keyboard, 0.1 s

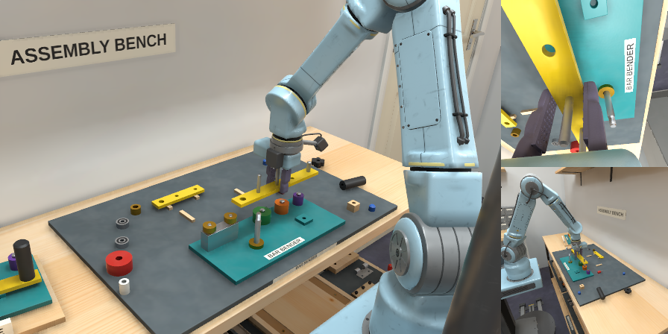R 96 498 916, 0 100 0, 68 0 -73, 29. Base. Camera 622, 2 44 90, 100 -5 0

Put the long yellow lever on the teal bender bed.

> d1 s1 x11
